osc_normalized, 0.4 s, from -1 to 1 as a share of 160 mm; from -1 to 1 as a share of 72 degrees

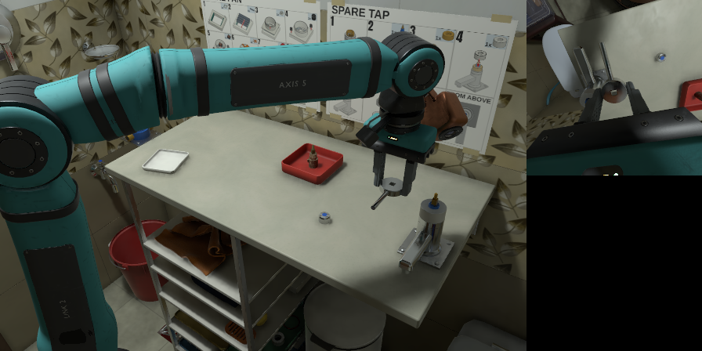R 413 -494 155, 1 1 -100, 31 95 1, 42. Camera -261 -525 629, 76 32 -56, 34 -94 -7

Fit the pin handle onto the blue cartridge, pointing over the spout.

[0.059, -0.336, -0.007, -0.002, 0.002, -0.003, 0.41]
